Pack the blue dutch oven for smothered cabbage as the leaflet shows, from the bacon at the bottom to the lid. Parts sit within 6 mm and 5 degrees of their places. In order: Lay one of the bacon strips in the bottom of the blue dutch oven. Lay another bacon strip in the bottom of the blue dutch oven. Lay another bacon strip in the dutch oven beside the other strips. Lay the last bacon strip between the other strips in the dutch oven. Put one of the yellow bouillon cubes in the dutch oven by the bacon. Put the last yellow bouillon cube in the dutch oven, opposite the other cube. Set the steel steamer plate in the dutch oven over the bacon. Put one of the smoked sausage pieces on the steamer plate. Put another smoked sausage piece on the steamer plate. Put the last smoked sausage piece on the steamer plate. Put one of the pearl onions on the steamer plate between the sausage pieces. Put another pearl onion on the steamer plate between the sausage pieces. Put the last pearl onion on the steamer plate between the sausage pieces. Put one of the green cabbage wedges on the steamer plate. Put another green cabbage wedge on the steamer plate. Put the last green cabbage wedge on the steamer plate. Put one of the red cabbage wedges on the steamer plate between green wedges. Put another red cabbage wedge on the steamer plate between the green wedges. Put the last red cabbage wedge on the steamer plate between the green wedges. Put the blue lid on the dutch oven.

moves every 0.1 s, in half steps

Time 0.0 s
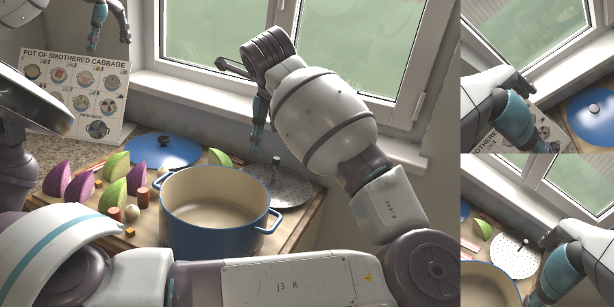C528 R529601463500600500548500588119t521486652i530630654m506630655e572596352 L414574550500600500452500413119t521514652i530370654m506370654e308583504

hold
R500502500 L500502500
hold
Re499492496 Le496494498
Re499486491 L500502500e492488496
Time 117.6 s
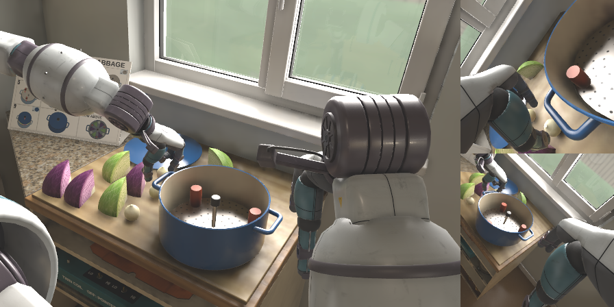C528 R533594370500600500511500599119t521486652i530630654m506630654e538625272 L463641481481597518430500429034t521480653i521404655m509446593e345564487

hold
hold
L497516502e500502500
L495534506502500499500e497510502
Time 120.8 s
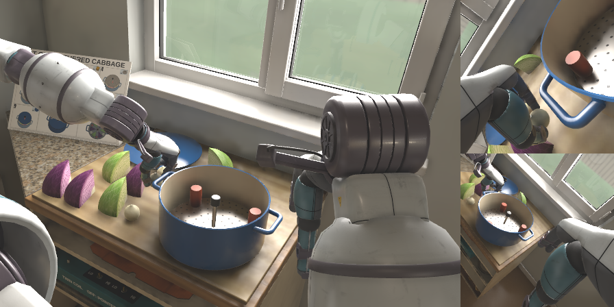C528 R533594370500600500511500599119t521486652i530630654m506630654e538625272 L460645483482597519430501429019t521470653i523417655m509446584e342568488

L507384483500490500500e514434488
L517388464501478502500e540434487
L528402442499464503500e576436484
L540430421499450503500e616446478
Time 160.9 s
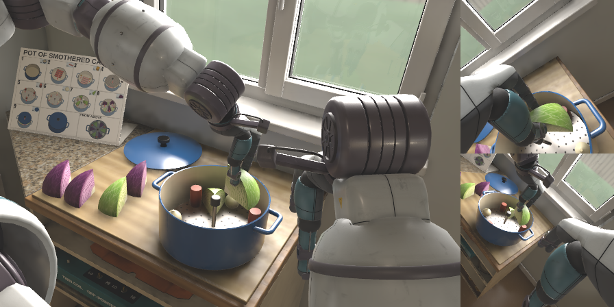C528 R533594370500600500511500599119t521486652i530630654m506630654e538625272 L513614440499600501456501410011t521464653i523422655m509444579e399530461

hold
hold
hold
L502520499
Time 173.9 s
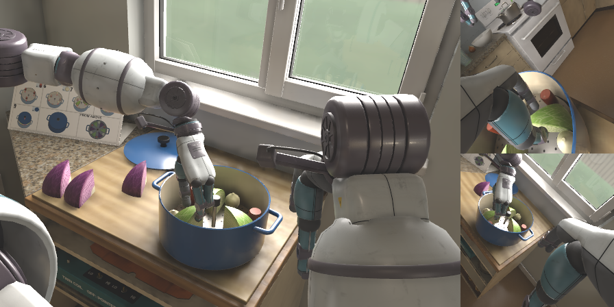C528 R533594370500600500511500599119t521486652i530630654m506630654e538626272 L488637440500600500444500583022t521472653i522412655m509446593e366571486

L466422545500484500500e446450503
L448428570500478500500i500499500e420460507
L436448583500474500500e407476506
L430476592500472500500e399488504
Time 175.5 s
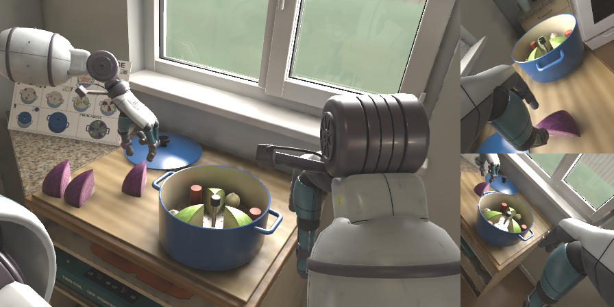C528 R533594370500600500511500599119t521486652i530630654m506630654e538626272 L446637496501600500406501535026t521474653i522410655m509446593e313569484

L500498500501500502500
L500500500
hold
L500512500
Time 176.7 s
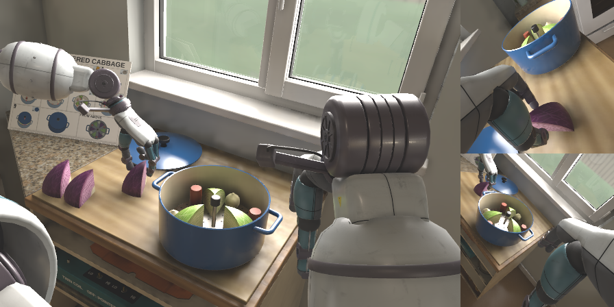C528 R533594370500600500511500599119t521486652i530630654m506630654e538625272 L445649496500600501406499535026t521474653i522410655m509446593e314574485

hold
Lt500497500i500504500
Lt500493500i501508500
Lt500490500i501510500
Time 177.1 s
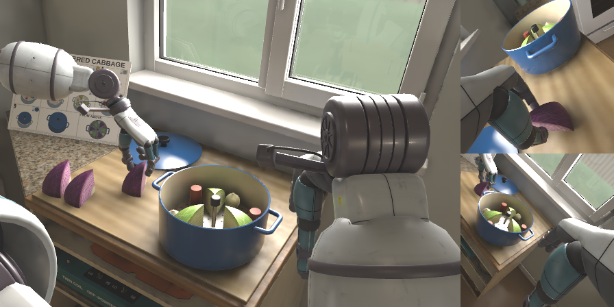C528 R533594370500600500511500599119t521486652i530630654m506630654e538626272 L445649496500600501406499535019t521470653i523416655m509446593e314574485

Lt500489500i501511500
Lt500490500i500506500
Lt500501500i500503499
Lt501496498i501508497m500500498
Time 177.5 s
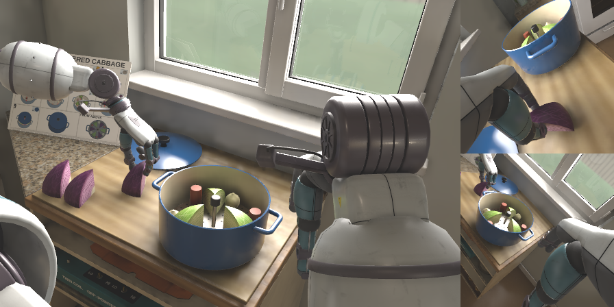C528 R533594370500600500511500599119t521486652i530630654m506630654e538626272 L445649496500600501406499535012t521466654i523420655m509446593e314573485

Lt501491497i502513496m500501496
Lt502486496i502513496
Lt502485496i502514496m500500496
Lm500500496
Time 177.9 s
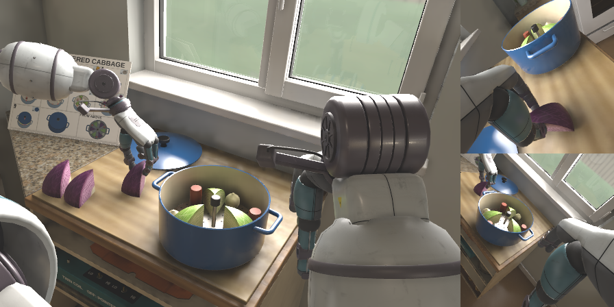C528 R533594370500600500511500599119t521486652i530630654m506630654e538626272 L445649496500600501406499535009t521464653i524423654m509446588e314574485

Li502514496m500500496
Lt501485496m500500496
Li502515496m500500496
Lm500500496
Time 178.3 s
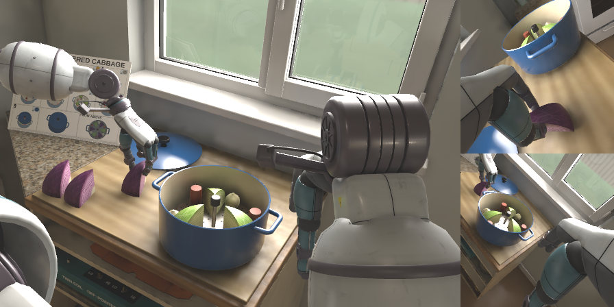C528 R533594370500600500511500599119t521486652i530630654m506630654e538626272 L445649496500600501406499535009t521464653i523423655m509446583e314574485

L500498500t502485496m500500496
L500484500
L500464500m500499498
L501430497e495472496
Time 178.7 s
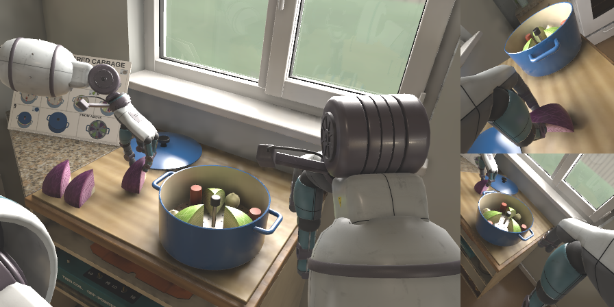C528 R533594370500600500511500599119t521486652i530630654m506630654e538626272 L445644496500600501406499535009t521464653i523423655m509445579e313573485

L504406492e495456493
L515386483500496500500e505444494
L528386466498494501500e515438494
L545398449498490501500e527442496
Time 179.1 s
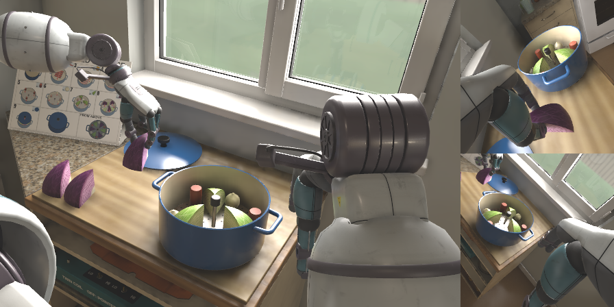C528 R533594370500600500511500599119t521486652i530630654m506630654e538626272 L449622491500600501405500532009t521464653i523423655m509445579e314562483

L559414435500488500500e539442497
L568434422500486500500e553436495
L575450412500484500500e559434494
L580466408500484500500e570438493
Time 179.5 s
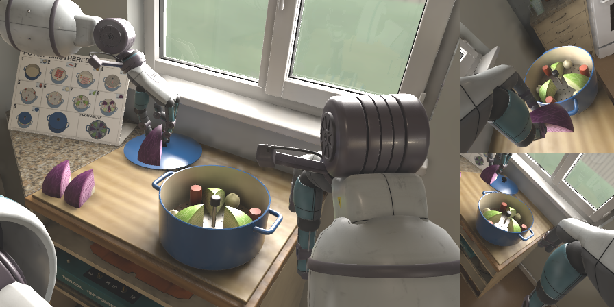C528 R533594370500600500511500599119t521486652i530630654m506630654e538625272 L463609475499600501402499521009t521464653i523423655m509445579e324550483

L582474404500484500500e578438490
L582488404500482500500e585438485
L582498404501482497500e590438479
L582510404501482497500e595442476
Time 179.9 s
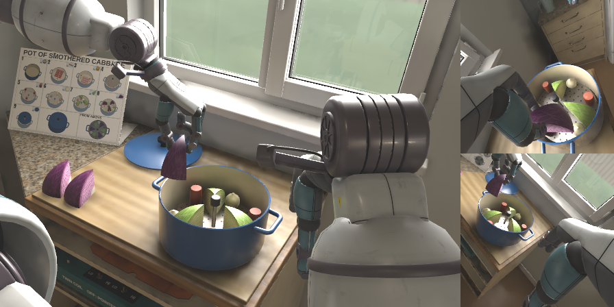C528 R533594370500600500511500599119t521486652i530630654m506630654e538625272 L480607456499600501400499509009t521464653i523423655m509445579e341537480

L583518406501482497500e603444470
L582526407500482500500e610450466
L578528412500484500500e608458462
L564524427501488497500e588468466
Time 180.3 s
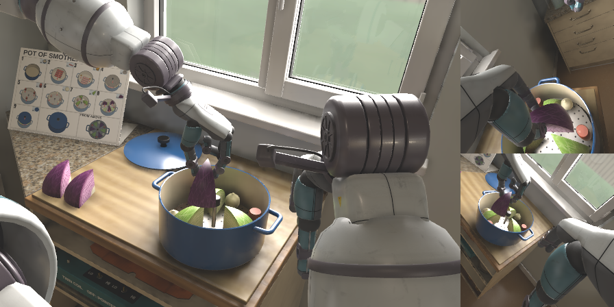C528 R533594370500600500511500599119t521486652i530630654m506630654e538625272 L496612437498600501400498498009t521464653i523423655m509445579e363526473

L545516449501492497500e564478473
L522508472501494497500e534490486
Le512500496
hold
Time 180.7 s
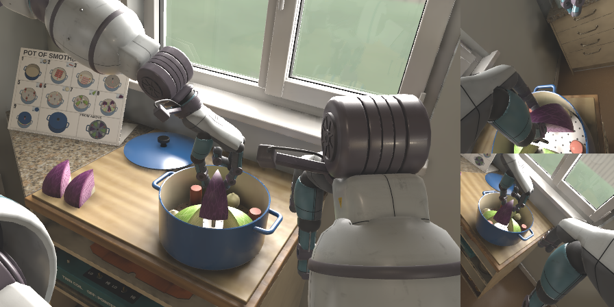C528 R533594370500600500511500599119t521486652i530630654m506630654e538626272 L501614432499600501400499494009t521464653i523423655m509445579e372524469

hold
hold
L503524501
L504550502499500498500e513520508
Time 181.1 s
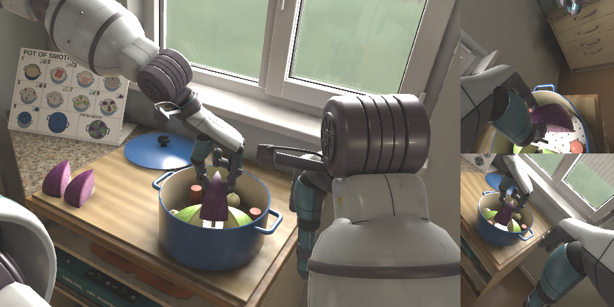C528 R533594370500600500511500599119t521486652i530630654m506630654e538626272 L501617432500600501400500494009t521464653i523423655m509445579e372524470

L502578503e520530511
L501588502e524538513
L500590500e525544515
L500578500e522544514
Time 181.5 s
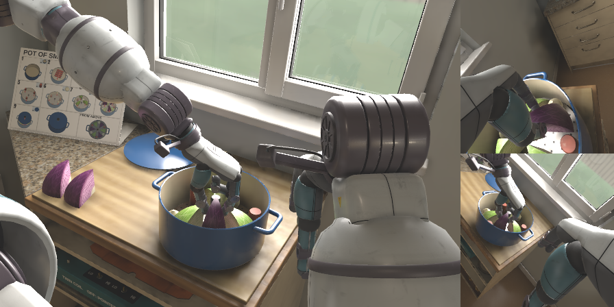C528 R533594370500600500511500599119t521486652i530630654m506630654e538626272 L501634432500600500400500494009t521464653i523423655m509445579e377532472

L498558501e514530510
L500536500t502489498i501511497m500499500
L500516500t501496499i501504499m500499500
Lt500501500i500499500m500501500
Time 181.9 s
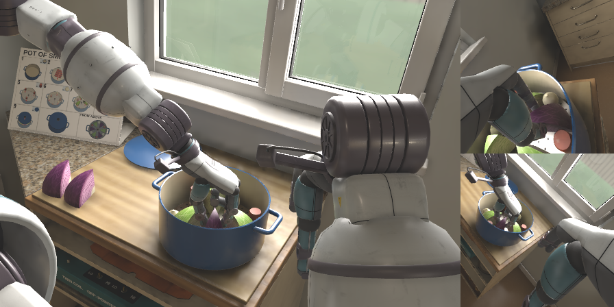C528 R533594370500600500511500599119t521486652i530630654m506630654e538626272 L501641433500600500400500494011t521465653i523422655m509444579e379537474

Lm500501500
hold
Lt500501500i500500499
Lt500503500i500498500
Lt500507500i499491500m500500504
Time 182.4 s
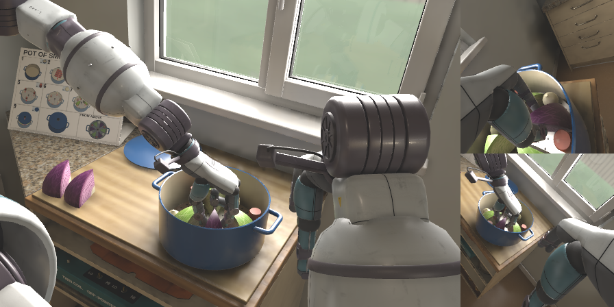C528 R533594370500600500511500599119t521486652i530630654m506630654e538626272 L501641432500600500400500494015t521468653i523419655m509445579e379537474

Lm500500507
Lt500503500i499495500m500500510
Lm500500508
Lt501499500m500500506
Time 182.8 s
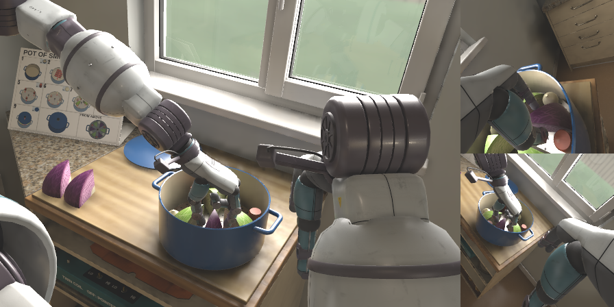C528 R533594370500600500511500599119t521486652i530630654m506630654e538626272 L501641432500600500400500494023t521472653i522412655m509446590e379537474

hold
Lm499500502
hold
Lm500500501
L498490501
L497468502
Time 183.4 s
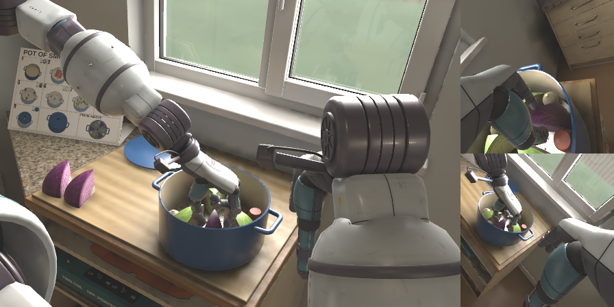C528 R533594370500600500511500599119t521486652i530630654m506630654e538626272 L501640433500600500400500494022t522472653i522412655m509446593e379537474

L480444509500502500500t500503501i500497500
L454428522500506500500e431456499
L427430536498508501500t500502500e402462507
L409444548498510501500e384480515
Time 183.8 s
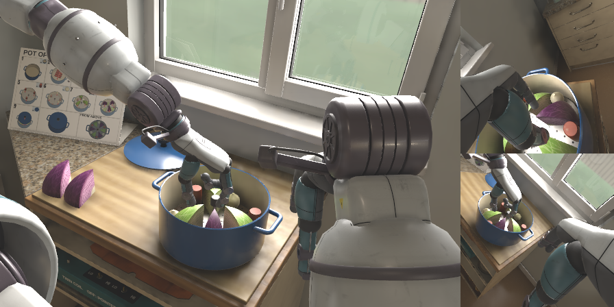C528 R534594370500600500511500599119t521486652i530630654m506630654e538626272 L493628437501600501400501497026t522474654i522410655m509446593e367529474

L398464553498510501500e373502520
L393478557498512501500e368518520
L392486555498512501500e368528516
L392488555498512501500e367536511
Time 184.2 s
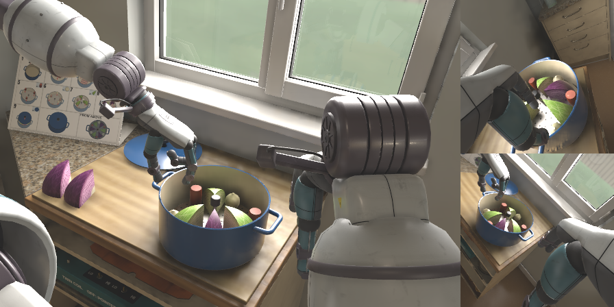C528 R533594370500600500511500599119t521486652i530630654m506630654e538626272 L472622448501600500400501505026t522474653i522409655m509446593e340531477

L390492556499512503500e371544506
L390494556499512503500e372550501
L390502556499512503500e375552494
L390508556499512503500e380558488
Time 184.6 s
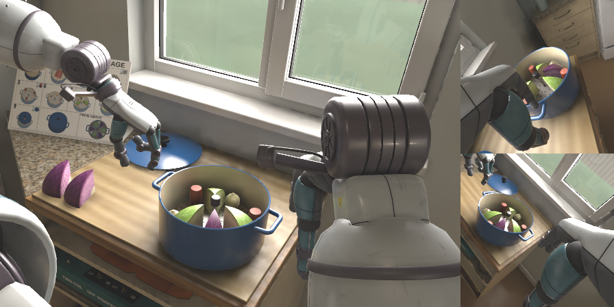C528 R533594370500600500511500599119t521486652i530630654m506630654e538626272 L450620459501600501401501513026t522474653i522409655m509446593e314541477

L392516558499512503500e384560483
L393524557498512501500e392560477
L393528557498512501500
L394532554499512503500
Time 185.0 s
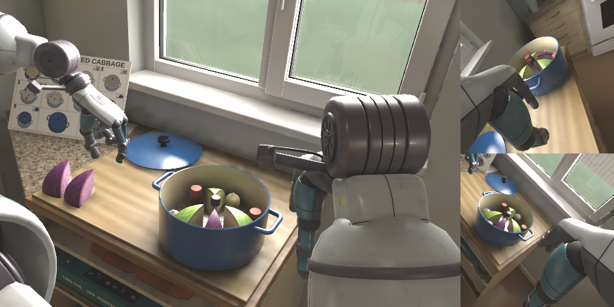C528 R533594370500600500511500599119t521486652i530630654m506630654e538626272 L429624470502600500402502521026t522474653i522409655m509446593e291553473

L394534554499512503500e413556465
L395536555499512503500e421548462
L395536555499510503500e429544461
L398534553499510503500e434542461
